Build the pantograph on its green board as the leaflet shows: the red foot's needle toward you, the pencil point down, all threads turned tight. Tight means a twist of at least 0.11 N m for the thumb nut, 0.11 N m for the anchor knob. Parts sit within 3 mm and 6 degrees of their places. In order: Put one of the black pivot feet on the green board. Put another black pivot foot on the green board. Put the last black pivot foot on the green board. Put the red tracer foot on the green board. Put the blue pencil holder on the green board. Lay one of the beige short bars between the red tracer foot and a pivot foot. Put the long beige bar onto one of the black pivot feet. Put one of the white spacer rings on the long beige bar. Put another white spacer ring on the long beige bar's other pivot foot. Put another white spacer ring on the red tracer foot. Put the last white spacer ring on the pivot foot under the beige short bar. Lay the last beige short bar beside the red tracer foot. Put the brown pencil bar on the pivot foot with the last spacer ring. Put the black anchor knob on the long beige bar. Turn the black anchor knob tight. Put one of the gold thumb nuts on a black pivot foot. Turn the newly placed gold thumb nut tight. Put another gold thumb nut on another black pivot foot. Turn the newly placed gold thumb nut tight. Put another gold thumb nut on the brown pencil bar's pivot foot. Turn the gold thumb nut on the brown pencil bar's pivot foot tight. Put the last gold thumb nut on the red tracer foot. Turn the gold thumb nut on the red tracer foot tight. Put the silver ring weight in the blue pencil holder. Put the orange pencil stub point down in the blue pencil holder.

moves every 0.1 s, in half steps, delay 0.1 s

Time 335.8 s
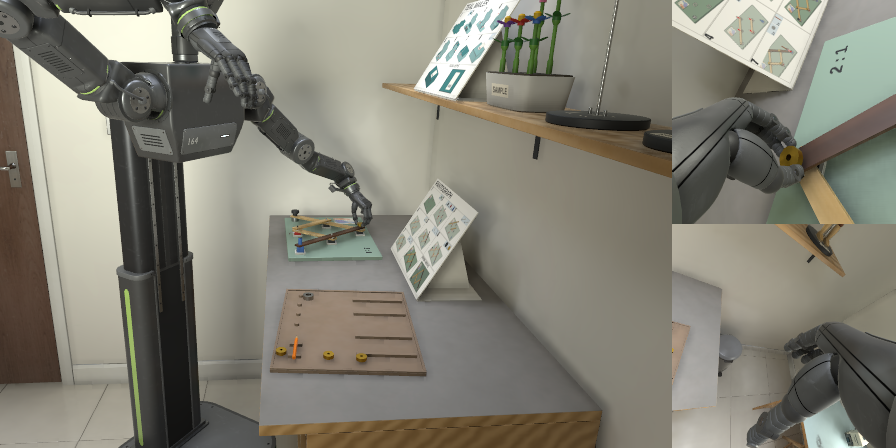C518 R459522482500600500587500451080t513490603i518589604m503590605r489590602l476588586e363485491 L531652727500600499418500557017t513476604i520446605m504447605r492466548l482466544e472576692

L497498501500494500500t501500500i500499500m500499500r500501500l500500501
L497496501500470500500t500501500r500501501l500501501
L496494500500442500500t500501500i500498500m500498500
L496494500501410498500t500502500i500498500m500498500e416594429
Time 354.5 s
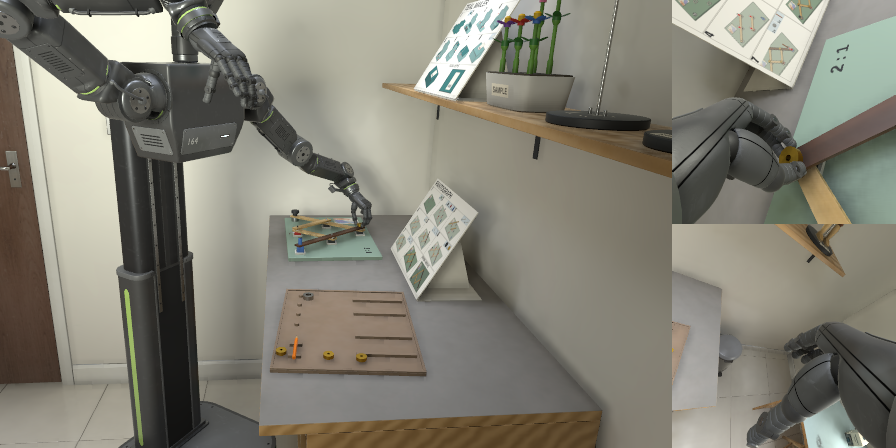C518 R459522481500600500587500451080t513490603i518589604m503590605r489590602l476588586e363485491 L530652727500600500417500556015t517475604i520448605m504448605r492464547l482465543e471578691

L497498501500500500500
hold
hold
Lt492475489
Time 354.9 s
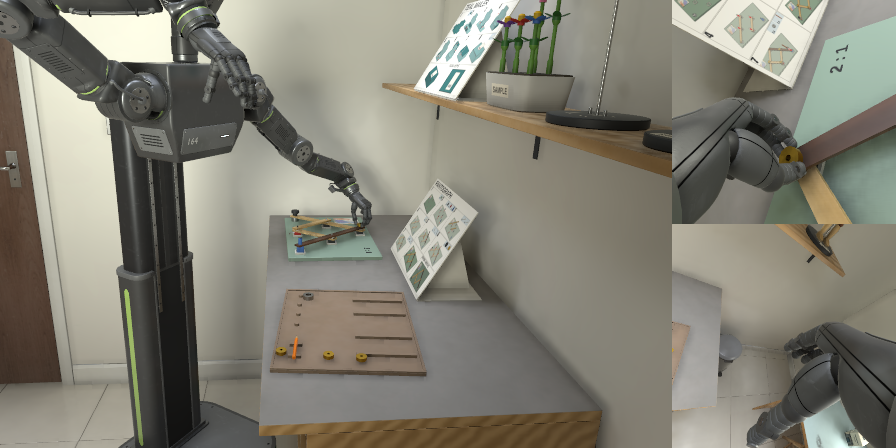C518 R459522481500600500587500451080t513490603i518589604m503590605r489590602l476588586e363485491 L530652727500600500417500556015t516475604i521448605m504448605r492464547l482465543e471577691

hold
Lt495486496i498508498m500506498
L497498501t500499500i500501500m500501500
L497498501501486498500t500501500i500499500m500499500
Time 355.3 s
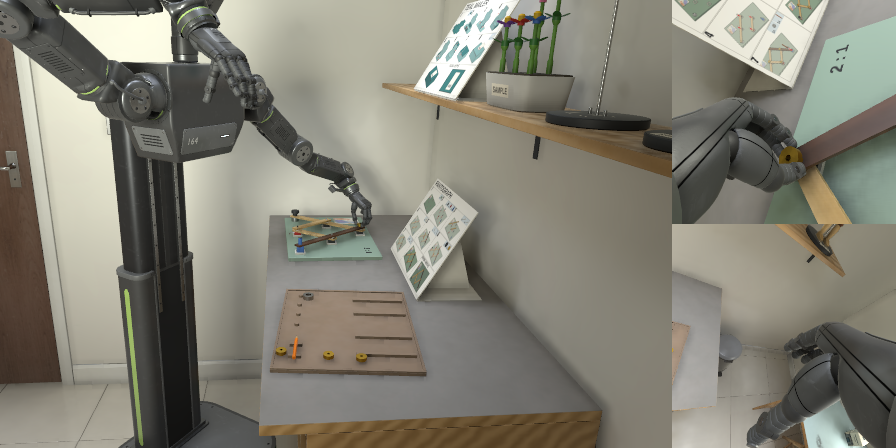C518 R459522481500600500587500451080t513490603i518589604m503590605r489590602l476588586e363485491 L530652727500600500417500556016t516476605i520447606m504447605r492464547l482465543e471577691

L497496501501456498500t500501500i500499500m500499500
L496494500499424497500t499501500i500498500m500498500
L496494500499396497500t499502500i500497500m500497500
L497496498499378497500t498506500i500493500m500493500r500501502l500500501e444580402
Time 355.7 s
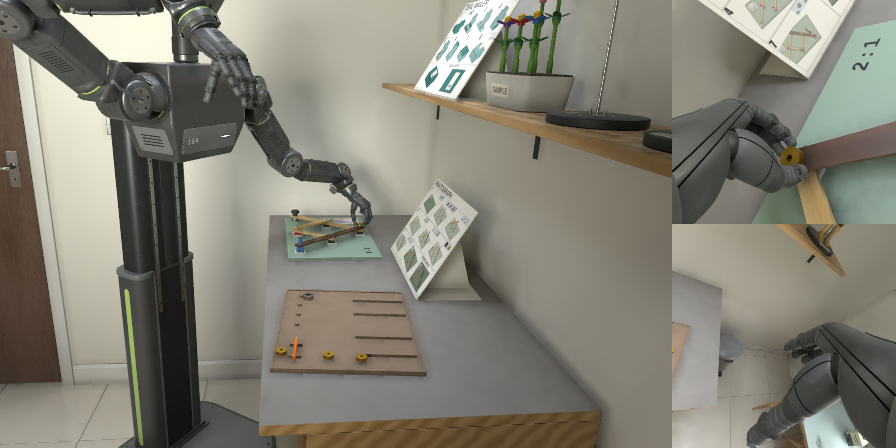C518 R459522482500600500587500451080t513490603i518589604m503590605r489590602l476588586e363485491 L530652728500600500404500529020t517478605i521445606m504445605r492464547l482465543e463586686

L498498499501370498500t497505500m501492500r500501503l501502505
L500498500500372500500m501496500l500501504
L500500500500380500500t498501500r500501506l500501502e540530389
L500502500500404500500l500501502
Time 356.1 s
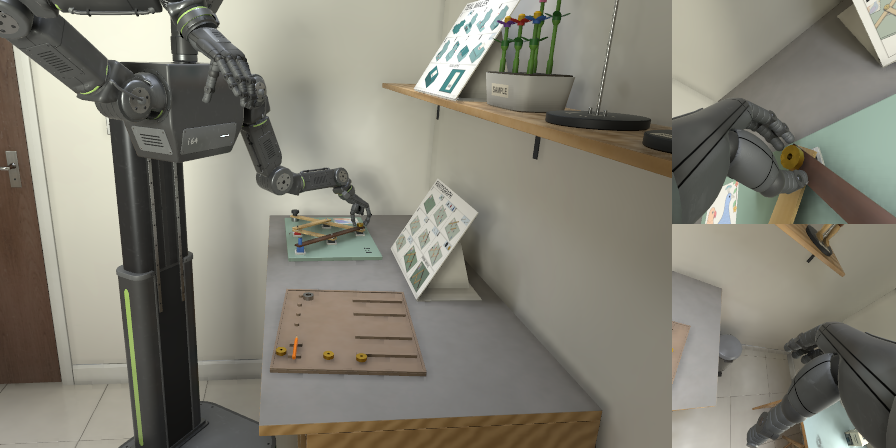C518 R459522481500600500587500451080t513490603i518589604m503590605r489590602l476588586e363485491 L530652727500600499416500446032t514483605i520439606m505438605r492465551l482466547e459599664

L500502500502444501500l501501502
Ll501501502
L497500501502494501500r500500501
Ll500500501
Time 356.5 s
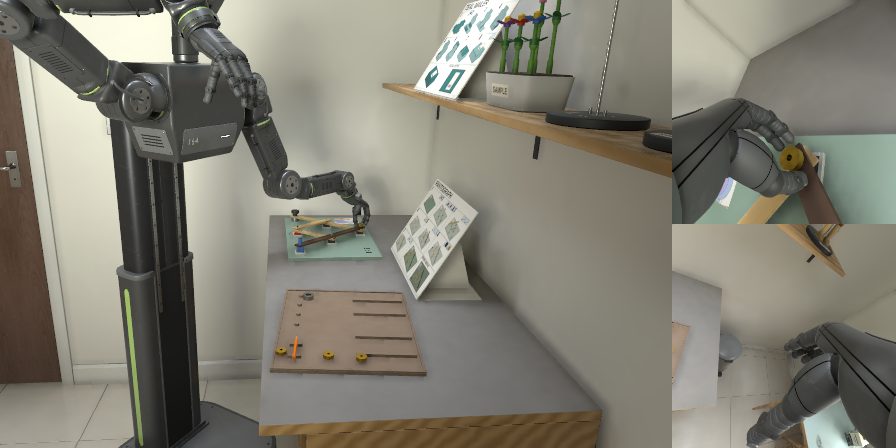C518 R459522481500600500587500451080t513490603i518589604m503590605r489590602l476588586e363485491 L530652727500600500431500427032t513483605i520439606m505438605r492466555l482468549e463600657

hold
Lt499494500i499507500m500505500l500499501
hold
Lt500494500i500507500m500505500
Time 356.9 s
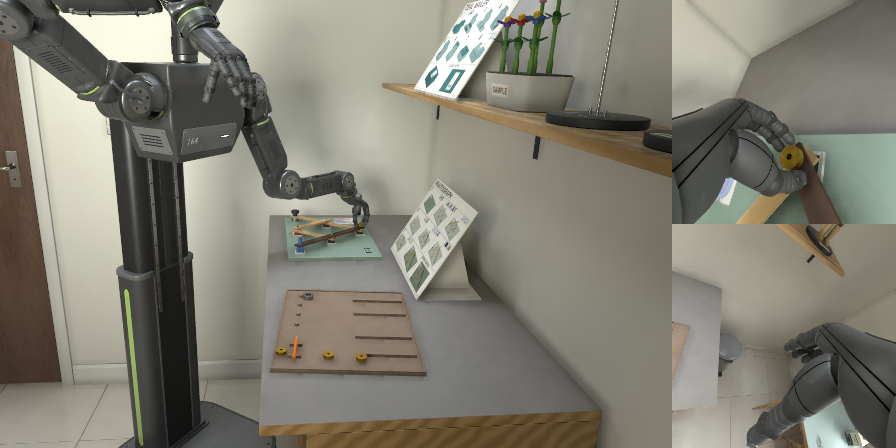C518 R459522481500600500587500451080t513490603i518589604m503590605r489590602l476588586e363485491 L530652727500600500432500427026t513480605i520442606m505441605r492466556l482467550e463600657

Lt500495500i500507500m500505500
Lt500495500i500501500m500505500
Lt500500499i500501499m500506500
L497498501500502500500t501490497i499508497m500504498r500500499
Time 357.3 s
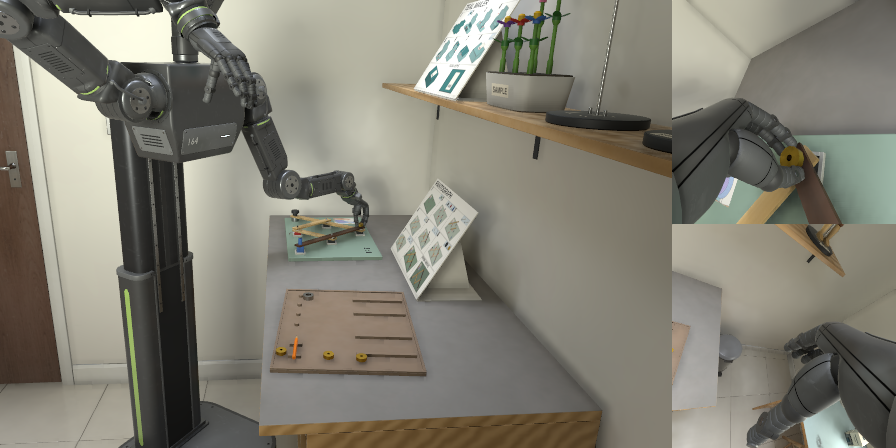C518 R459522482500600500587500451080t513490603i518589604m503590605r489590602l476588586e363485491 L530652727500600500432500427019t512477605i520445606m505446606r492466556l482467550e463600657

Lt502482494i498513496m500507496r500500497l500500498
Lt502478493i498513497m500507496
hold
L500500500500504500500m500507497r500500498l501500498
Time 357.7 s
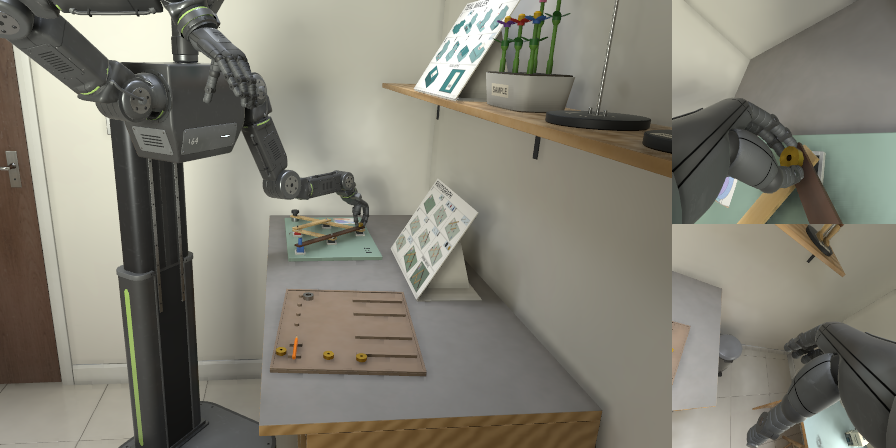C518 R459522482500600500587500451080t513490603i518589604m503590605r489590602l476588586e363485491 L530652727500600500431500428017t512476604i521447606m505447605r492466553l482467548e463600657

L498500499500514500500i498512496r500500498
L497500501500522500500m500508497r500500498l501500498
L497500501500526500500
L497500501500528500500t502479493r500500498l500500498
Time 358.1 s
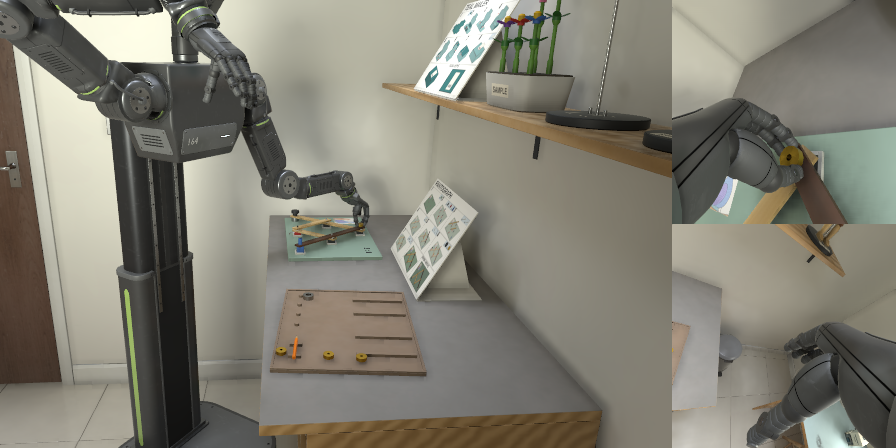C518 R459522481500600500587500451080t513490603i518589604m503590605r489590602l476588586e363485491 L530652727500600500423500436016t513476604i521447606m505446605r492466551l483467546e461600660

L499500502500528500500t502477492i497514495m499510496r500500498
L499500502498528499500t502475490i496515494m499511495r499500498l500500498
L497500501498528499500t501474489i496516494r499499498l500499499
L497500501500526500500l500499499
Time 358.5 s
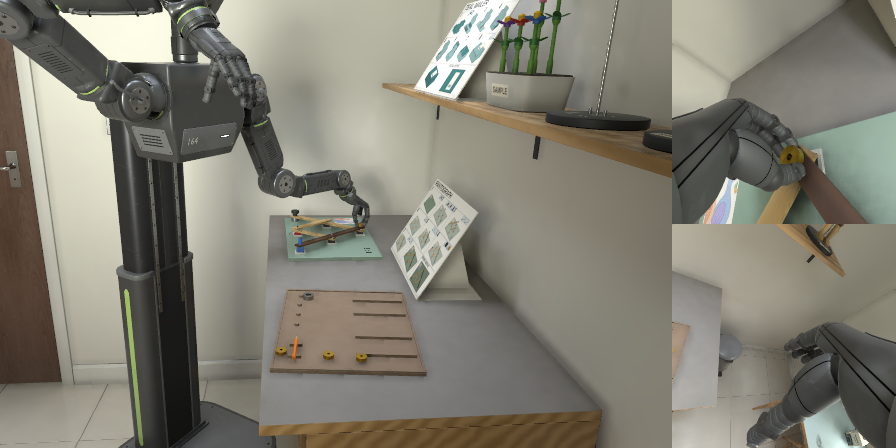C518 R459522481500600500587500451080t513490603i518589604m503590605r489590602l476588586e363485491 L530652727500600500414500450015t515475604i520447606m504448605r492466548l482467544e458599665

L497500501500520500500t499474489
L499500502500514500500
L499500502498510499500
L500500500500510500500t497475489r500499499l500499499
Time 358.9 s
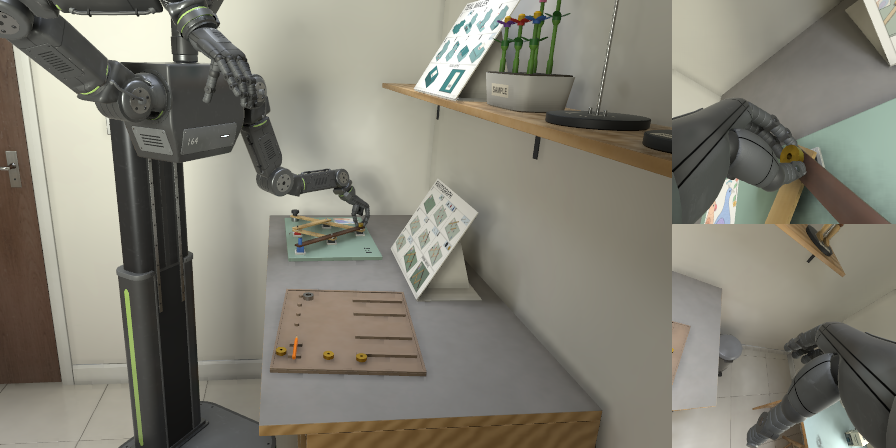C518 R459522482500600500587500451080t513490603i518589604m503590605r489590602l476588586e363485491 L530652727500600500409500458014t517475604i520447606m504448604r491465548l482466543e457599667

L498500499500510500500
L498500499500510500500t495475489m501509496r500499499
L498500499500510500500
L500500500500510500500
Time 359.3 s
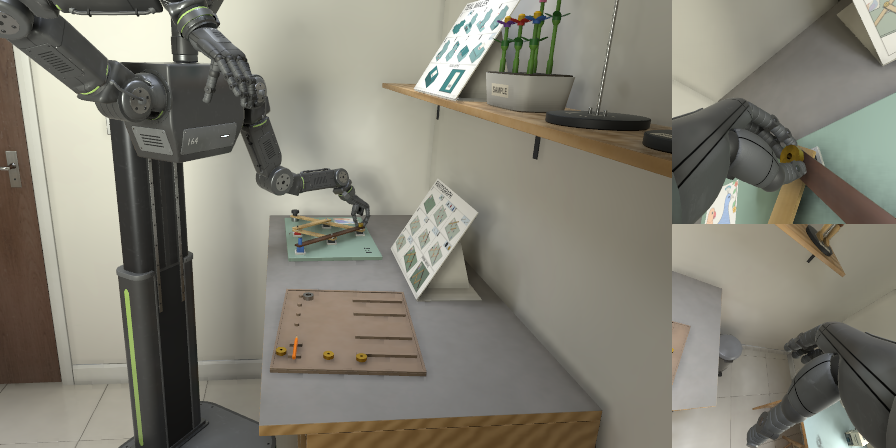C518 R459522482500600500587500451080t513490603i518589604m503590605r489590602l476588586e363485491 L530652727500600500407500463014t517475604i520447606m504448605r491464547l482465543e456598669

L497498501500498500500
Lt494475489
hold
Lt493475490m501511495
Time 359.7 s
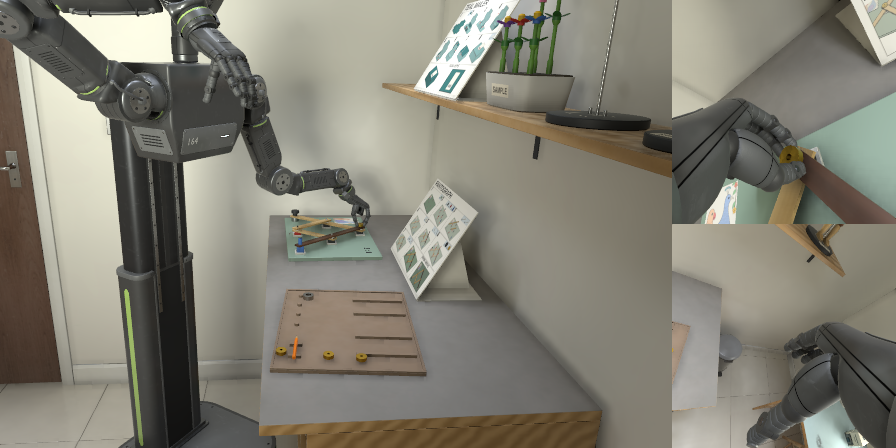C518 R459522481500600500587500451080t513490603i518589604m503590605r489590602l476588586e363485491 L530652727500600500407500463015t516475604i520447606m504447605r491464547l482465543e456598669

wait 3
L497500501500502500500
Lt493474489i498515494
hold
hold
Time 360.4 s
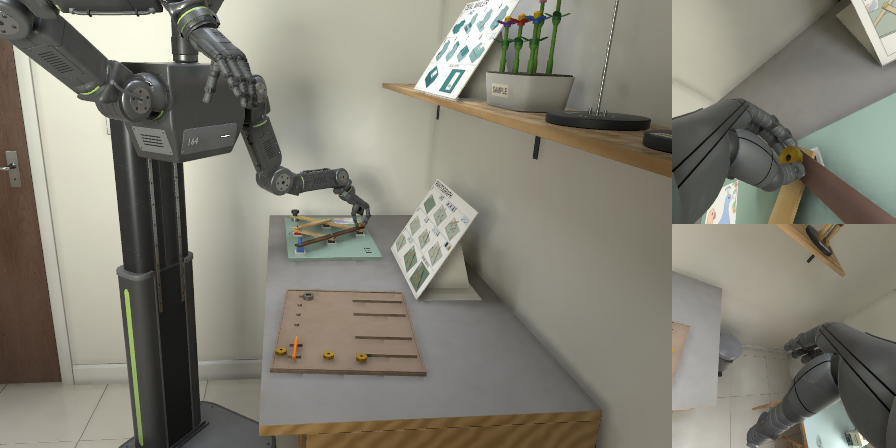C518 R459522481500600500587500451080t513490603i518589604m503590605r489590602l476588586e363485491 L530652727500600500407500463015t515475605i521448606m505447605r491464547l482465543e456598669

L497498501500500500500
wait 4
Lt495487496i498507498m500506498
Lt501500500i500500501m500501500
Lt500501500i500499500m500499500
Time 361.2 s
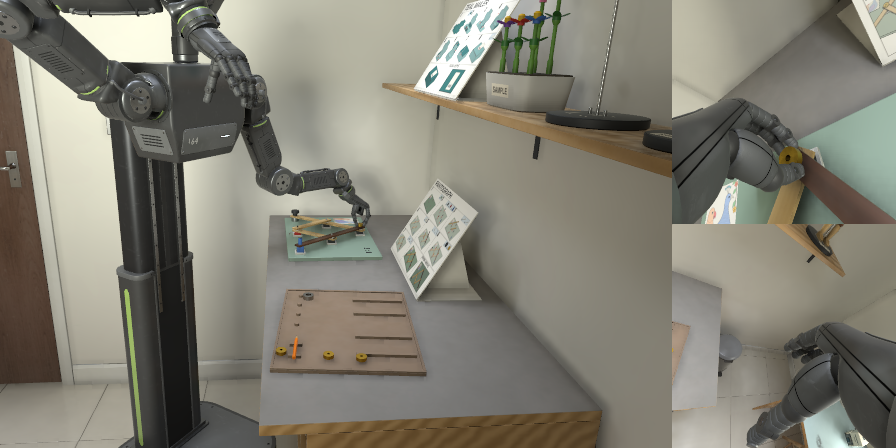C518 R459522481500600500587500451080t513490603i518589604m503590605r489590602l476588586e363485491 L530652727500600500407500463016t514475605i521448606m506446605r491464547l482465543e456598669

Lt499501500i500499500m500499500
Lt498502500i500498499m500498500
Lt499502499i500498499m500497499
Lt499507500i500491499m500492500r500500502l500501503
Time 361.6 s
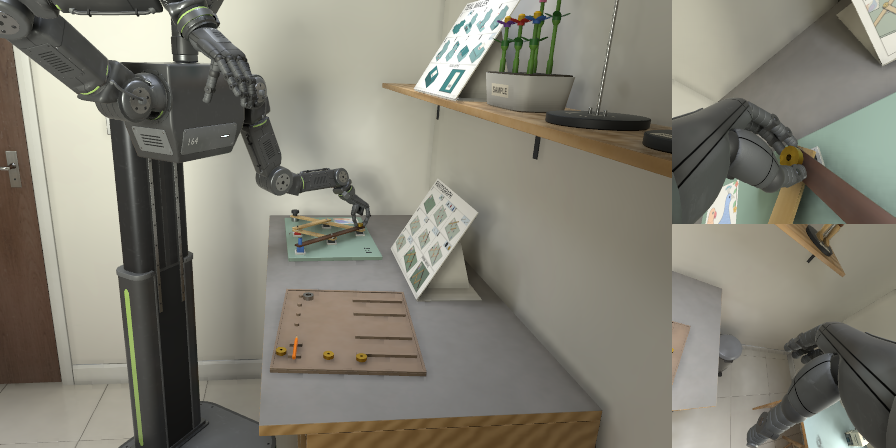C518 R459522482500600500587500451080t513490603i518589604m503590605r489590602l476588586e363485491 L530652727500600500407500463020t515478605i521446606m506444605r491464547l482465543e456598669

Lt499505500i499492500m500494500r500501503
Lt499503500i499495500m500497500r500502506l501502505
Lt499501500r500501505l500500503
Lt499500500r500500503l500500502
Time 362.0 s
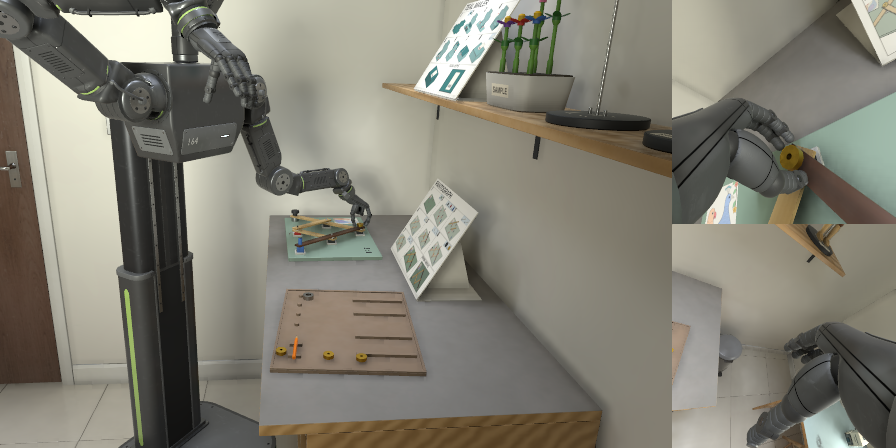C518 R459522482500600500587500451080t513490603i518589604m503590605r489590602l476588586e363485491 L530652727500600500407500463032t514483605i520438605m506438605r492466551l482467547e456598669

Li500501500r500500502l500500501
Lr500500502l500500501
Ll500500501
hold
Lr500500501
Ll501500501
hold
L499488502
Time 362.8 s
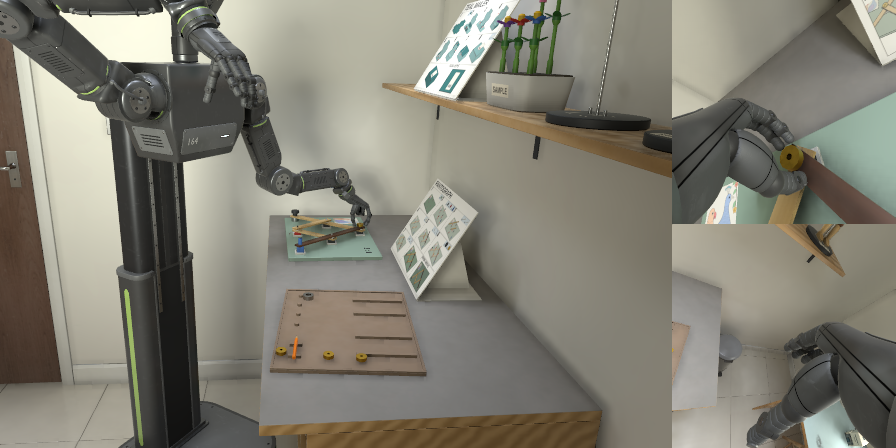C518 R459522481500600500587500451080t513490603i518589604m503590605r489590602l476588586e363485491 L530652727500600500407500463032t513483605i520439605m506438605r492466555l482466549e456598669

L499468502l500501501
L497444501
L497424501
L497416501
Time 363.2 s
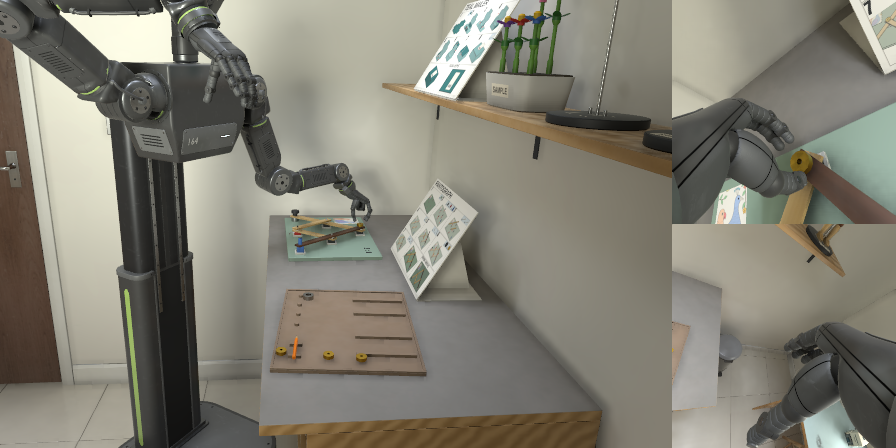C518 R459522482500600500587500451080t513490603i518589604m503590605r489590602l476588586e363485491 L530644727500600500407500463032t513483605i520439605m506438605r492466556l482467550e455598669

L497420501
L497438501
hold
L499486502
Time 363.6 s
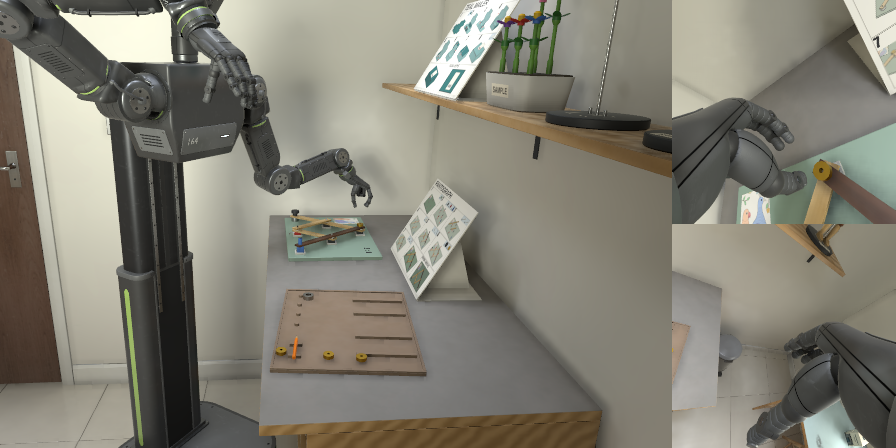C518 R459522481500600500587500451080t513490603i518589604m503590605r489590602l476588586e363485491 L530633727500600500407500463032t513483605i520439605m506438605r492466556l482467550e454598670

hold
hold
hold
B499500496
B495499485
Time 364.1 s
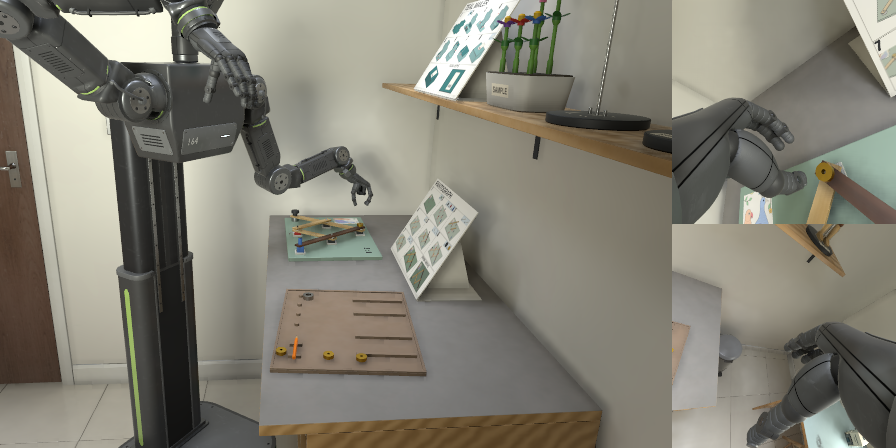C518 R459522481500600500587500451080t513490603i518589604m503590605r489590602l476588586e363485491 L530632727500600500407500463032t513483605i520439605m506438605r492466556l482467550e455598671

B489498469
B483498454
B478498442
B475498434
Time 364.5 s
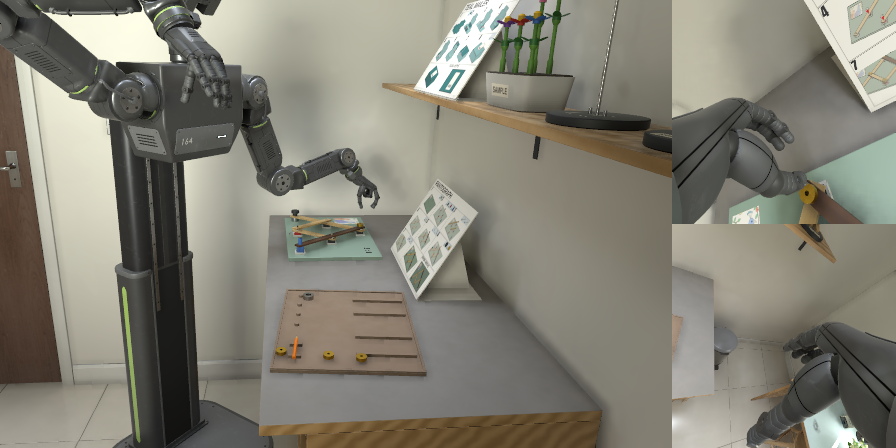C518 R446522478500600500583500444080t513490603i518589604m503590605r489590602l476588586e350485496 L537632717499600500404499471032t513483605i520439605m506438605r492466556l482467550e456598667

B474497430
B475497431
B477498437
B480499446
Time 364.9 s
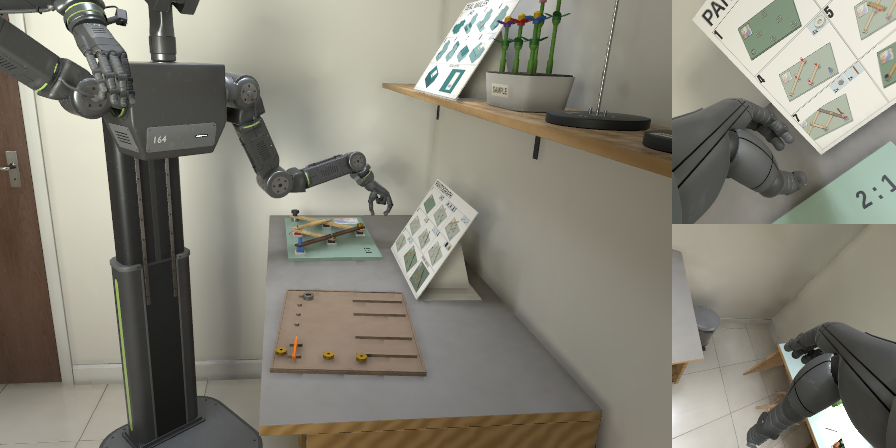C518 R408522477500600500569500428080t513490603i518589604m503590605r489590602l476588586e319485512 L546632692500600500400500491032t513483605i520439605m506438605r492466556l482467550e458598659

B485499458
L502502501 B491499474
B497499490
hold
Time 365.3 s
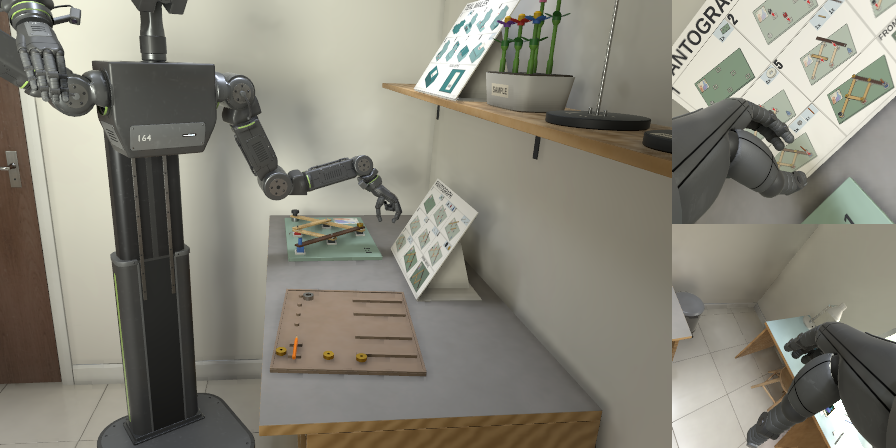C518 R385521480500600500559500419080t513490603i518589604m503590605r489590602l476588586e302485527 L550632675500600500400500504032t513483605i520439605m506438605r492466556l482467550e459598654

hold
hold
hold
hold
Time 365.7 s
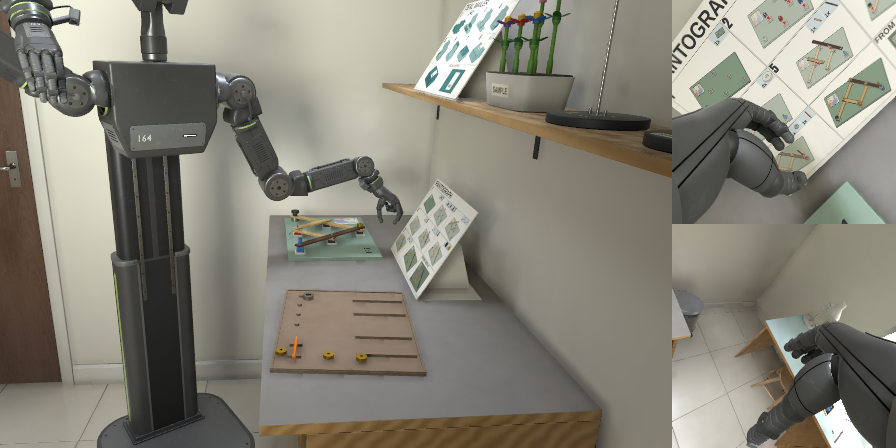C518 R386522478500600500559500420080t513490603i518589604m503590605r489590602l476588586e302485526 L551632674500600500400500504032t513483605i520439605m506438605r492466556l482467550e459598654

L476498467500508500500t500501500i500499500m500499500
L455498427500516500500
L435498387500524500500e425526481
L423496368500530500500e410518514
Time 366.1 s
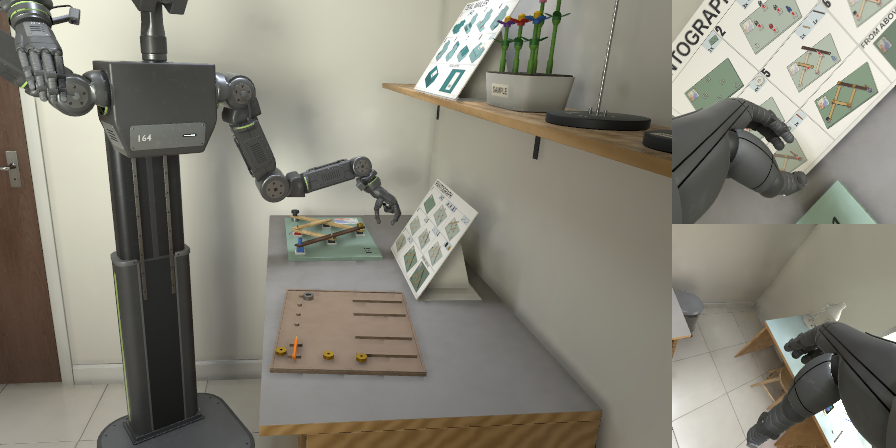C518 R386522479500600500559500420080t513490603i518589604m503590605r489590602l476588586e302485526 L546632667500600501400500510033t513484605i520438605m506437605r492466556l482467550e452601650

L415498357498534499500e410504549
L413500353497536501500e425490572
L416500352497538501500e450478577
L418500349496540502500e475474569
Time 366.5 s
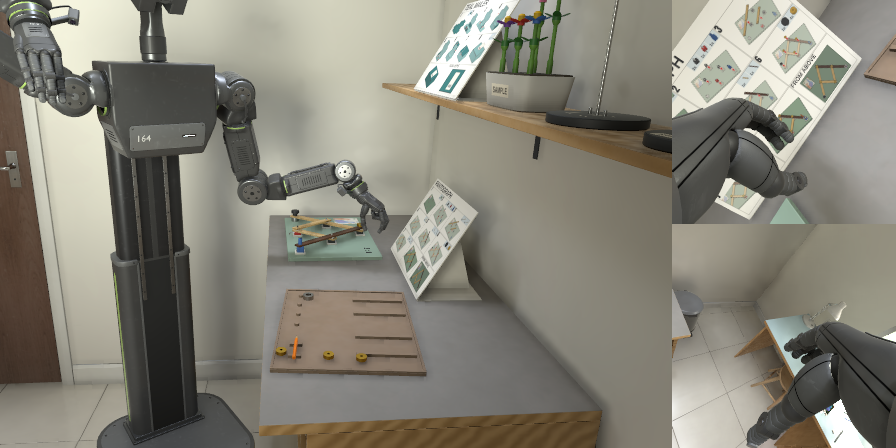C518 R385522479500600500559500420080t513490603i518589604m503590605r489590602l476588586e302485526 L534631645501600502404500527033t513484605i520438605m506437605r492466556l482467550e440601657

L422502346496544502500e493482543
L423502345496546502500e506496510
L428502343497548501500e514508480
L434500342497550501500e525514461
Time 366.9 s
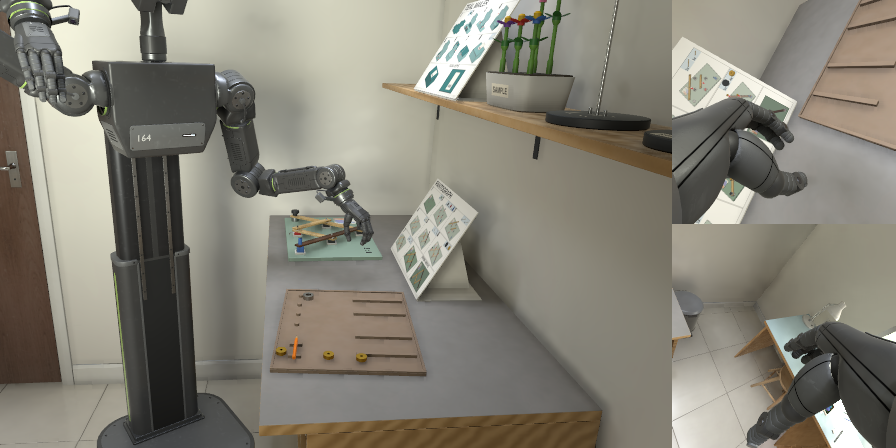C518 R386522479500600500559500420080t513490603i518589604m503590605r489590602l476588586e302485526 L521632617500600501414500550033t513484605i520438605m506437605r492466556l482467550e437599665

L442498340497550501500
L449498339497548501500
L457498337497546501500
L463498336497544501500
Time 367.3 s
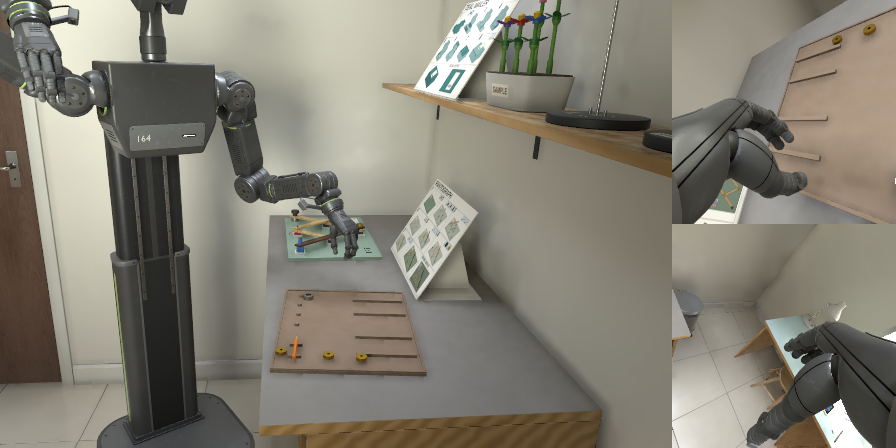C518 R385522479500600500559500420080t513490603i518589604m503590605r489590602l476588586e302485526 L509632585501600501435500576033t513484605i520438605m506437605r492466556l482467550e445602653

L468498334499540502500
L474496333498536499500
L480496330498534499500
L487496330498530499500e562474376
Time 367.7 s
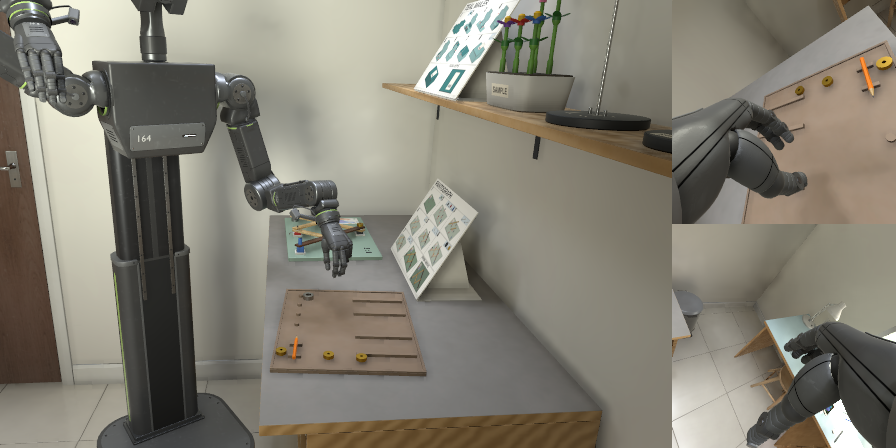C518 R386522479500600500559500420080t513490603i518589604m503590605r489590602l476588586e302485526 L505632559500600501453499588033t513484605i520438605m506437605r492466556l482467550e453603639

L492498330497526501500e566460374
L498506336497522501500e566446377
L498540355497518501500e557442385
L501576382498514499500e544440398
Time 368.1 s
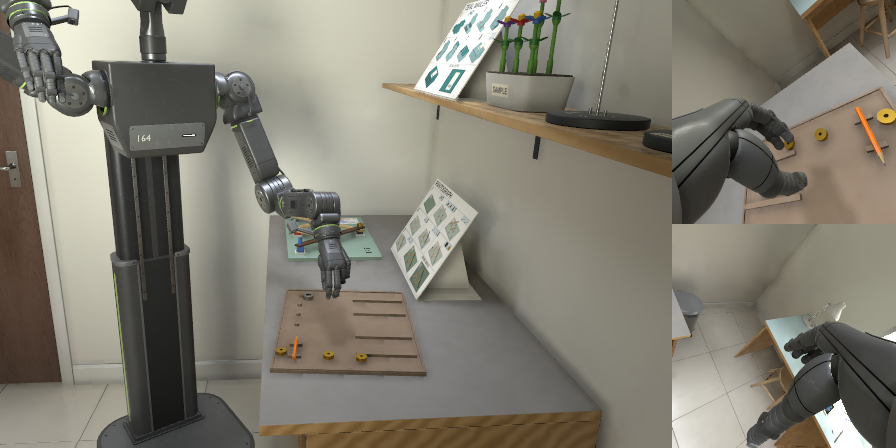C518 R385522479500600500559500420080t513490603i518589604m503590605r489590602l476588586e302485526 L503633528500600500468499595033t513484605i520438605m506437605r492466556l482467550e464597616

L502598429e523456423
L506592471
L505562496
L502530504
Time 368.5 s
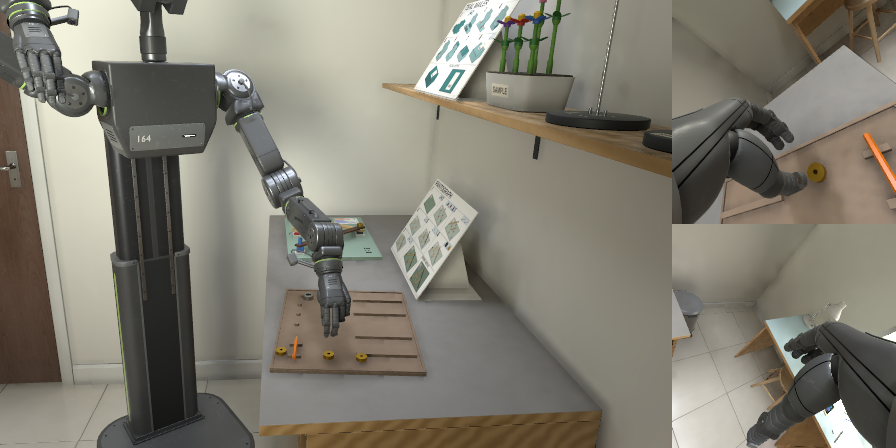C518 R385522478500600500559500420080t513490603i518589604m503590605r489590602l476588586e301485526 L503647512500600501474499597034t513484605i520438605m506437605r492466556l482467550e469589601

hold
hold
hold
hold
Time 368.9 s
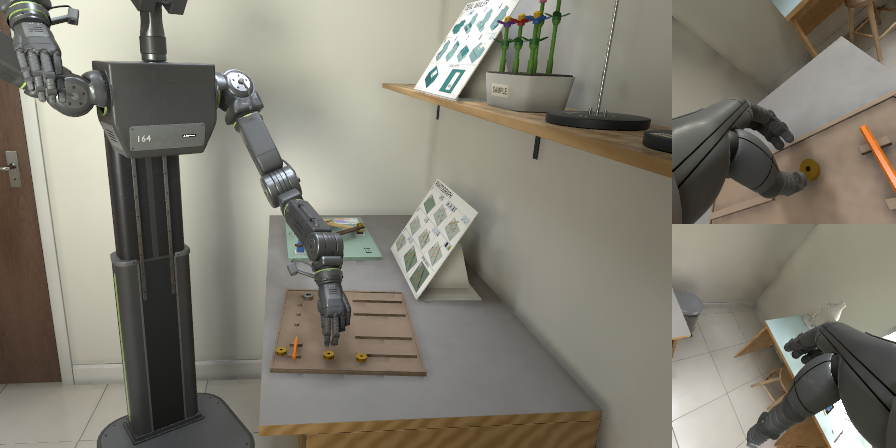C518 R385522479500600500559500420080t513490603i518589604m503590605r489590602l476588586e302485526 L504651512500600500474500597034t513484605i520438605m506437605r492466556l482467550e469588600

hold
hold
L501498503
hold
hold
L501498503
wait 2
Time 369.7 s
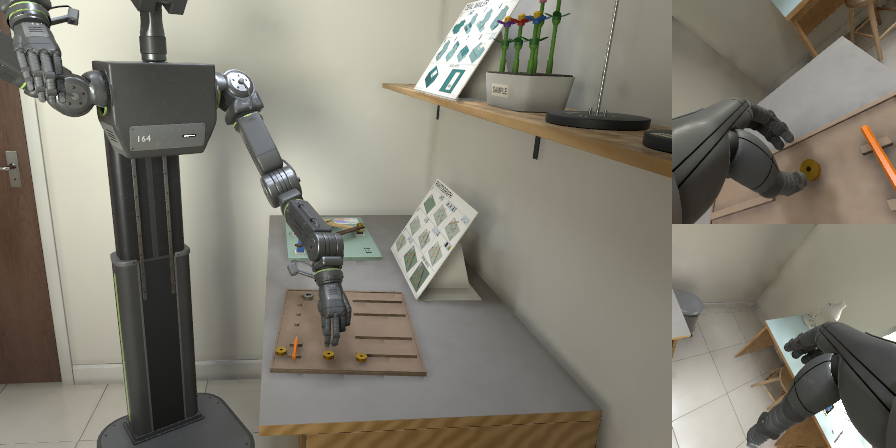C518 R385522479500600500559500420080t513490603i518589604m503590605r489590602l476588586e302485526 L504651512500600500474500597034t513484605i520438605m506437605r492466556l482467550e469588600

L501516505
L503534507
L503544507
L501540505
L502532504
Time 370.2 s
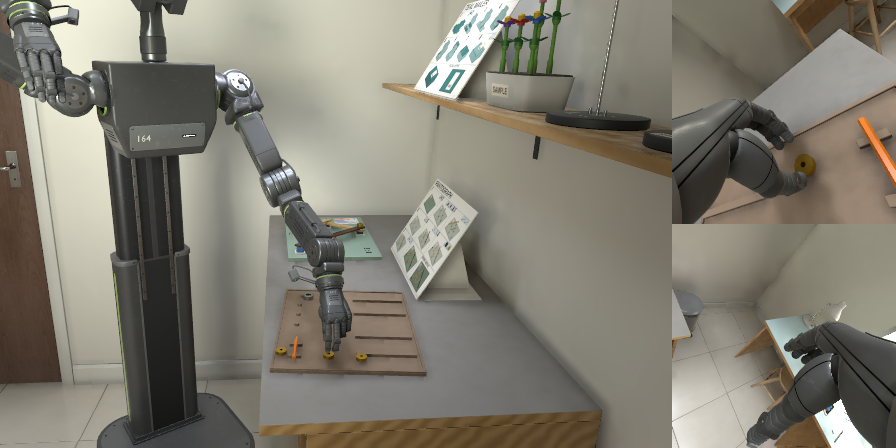C518 R385522479500600500559500420080t513490603i518589604m503590605r489590602l476588586e302485526 L504656512500600500474500597034t513484605i520438605m506437605r492466556l482467550e468587598

L501526503
hold
L498506503
hold
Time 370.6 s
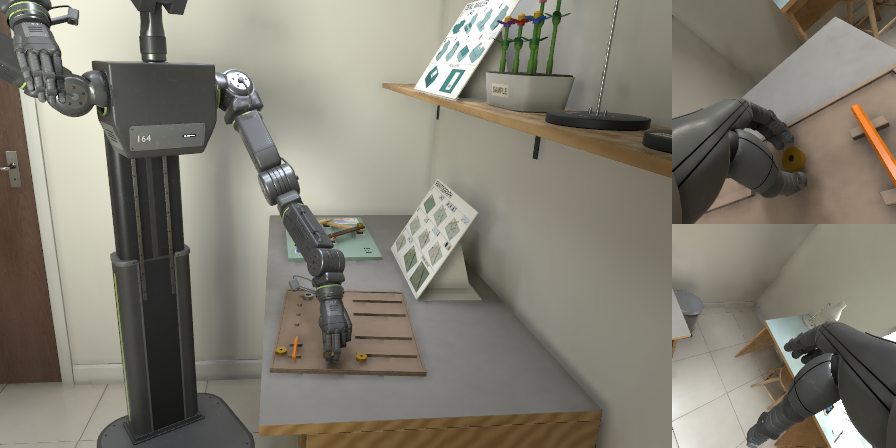C518 R385522479500600500559500420080t513490603i518589604m503590605r489590602l476588586e301485526 L505661512500600500474500597034t513484605i520438605m506437605r492466556l482467550e468585594

hold
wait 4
L500496504
hold
hold
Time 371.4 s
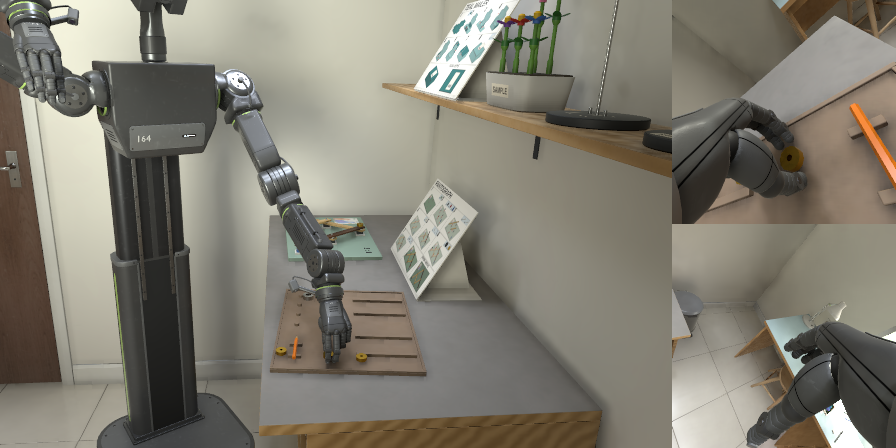C518 R385522479500600500559500420080t513490603i518589604m503590605r489590602l476588586e301485526 L504662512500600500474500597034t513484605i520438605m506437605r492466556l482467550e468585594

hold
Lt500497500i500503500m500502500
Lt500494500i500505500m500505500
Li500506500
Lt500495500i500506500m500505500
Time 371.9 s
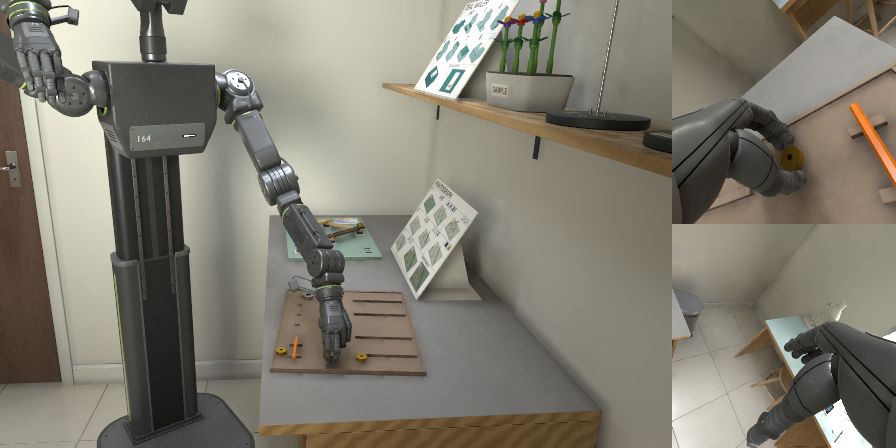C518 R385522479500600500559500420080t513490603i518589604m503590605r489590602l476588586e301485526 L504662512500600500474500597029t513481605i520440605m506439605r492466556l482467550e468585594

Lt500495500i500506500m500505500
Li499506500m500505500
Lt500501499i499501499m500505500
Lt500497499i499503499m499500500
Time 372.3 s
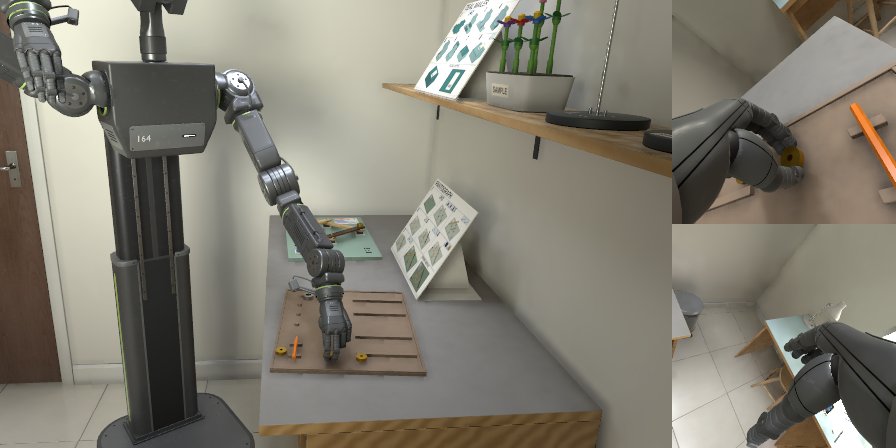C518 R385522479500600500559500420080t513490603i518589604m503590605r489590602l476588586e301485526 L504662512500600500474500597019t512478605i520446606m506445605r492466556l482467550e468585594

Lt501490498i499505499m500501499r500500499l500500499
Lt501485497i499507499m500503499r500500497l501500498
L498496503t501487497i499507498m500504498
L500482504l501500498
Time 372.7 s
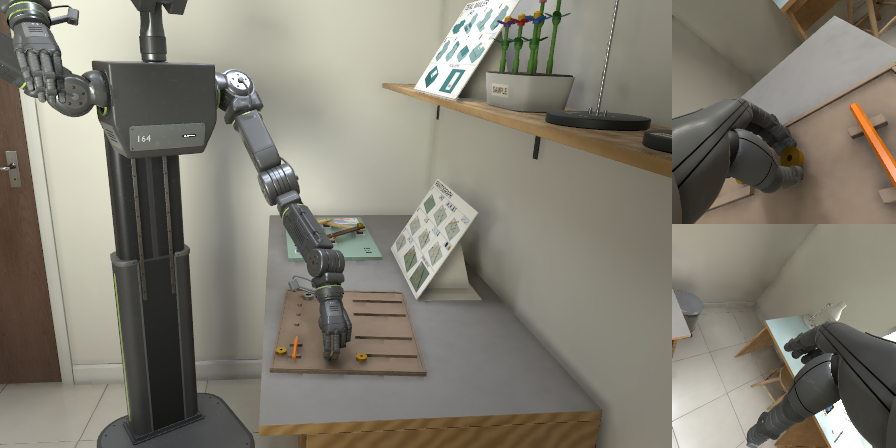C518 R385522479500600500559500420080t513490603i518589604m503590605r489590602l476588586e302485526 L504662512500600500474500597018t512476605i520446606m505446605r492466554l482467549e468585594

L500466504t502489497i499508497m500505498r500500498l501500498
L501448503i499508498r500500498
L498442503r500500498l500500498
L500456504
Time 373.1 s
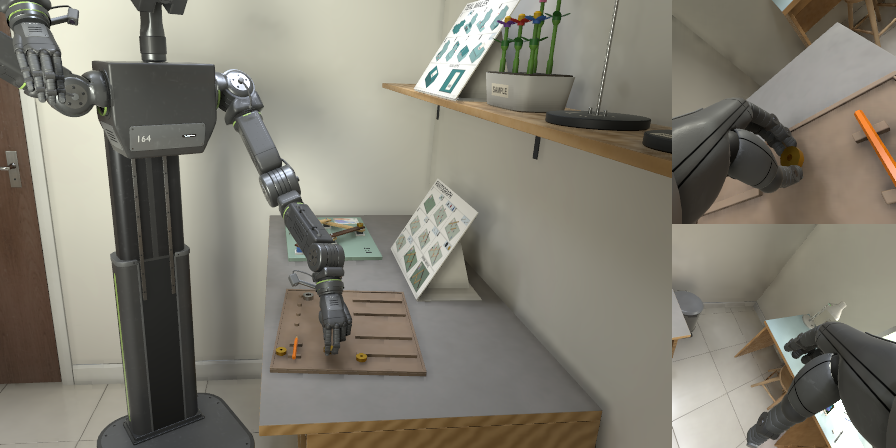C518 R385522479500600500559500420080t513490603i518589604m503590605r489590602l476588586e301485526 L504657513500600500474500597017t512476605i520446606m506446605r492466552l483467547e468587598

L498478503t502487496r500500498l500500498
Lt502486496i498509497m499505498r500500498
Lt502484496i498510497m499506498r500500498l500499498
Lr500499498
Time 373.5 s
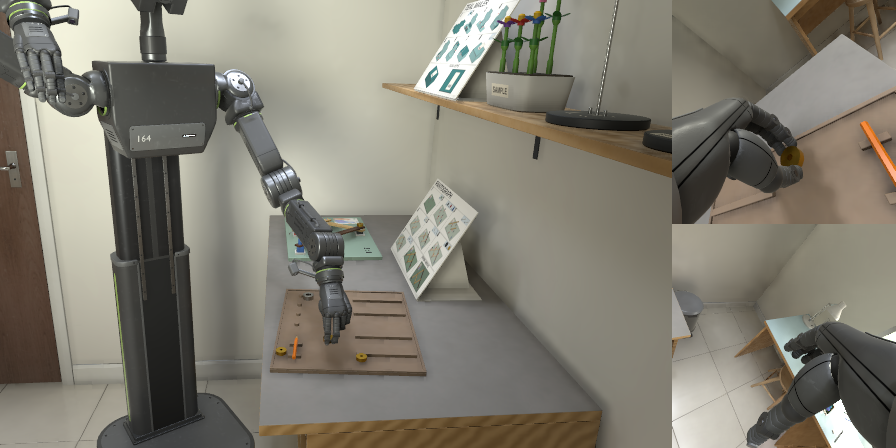C518 R385522479500600500559500420080t513490603i518589604m503590605r489590602l476588586e302485526 L504652513500600500474500597017t512476604i520446606m505446605r492466549l482467545e469588601

hold
Lt503484495l500499499
L503492518500496500500
L507484546500488500500
